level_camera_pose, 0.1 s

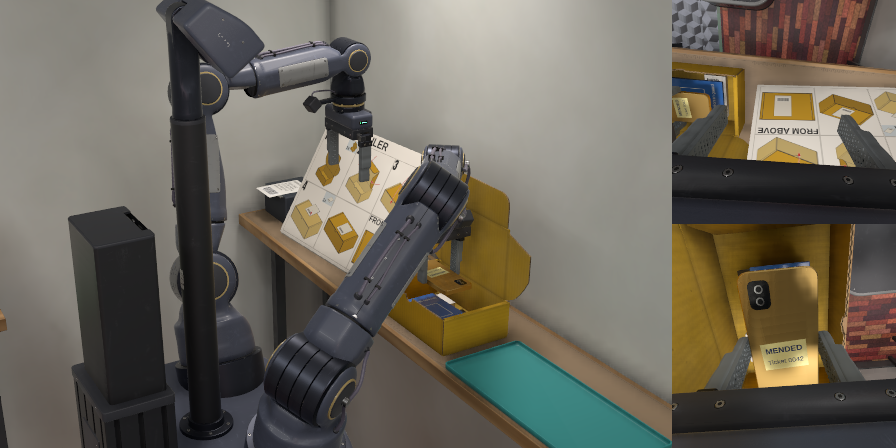R 195 829 1779, 0 100 0, -87 0 -49, 65. L 22 662 1924, 0 100 0, -50 0 87, 110. Base. Camera 939, 0 38 93, 100 1 0
R549707695500600500413500451065 L505666731500600500450500587110 B500500500

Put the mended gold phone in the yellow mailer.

R549710695500600500413500451056
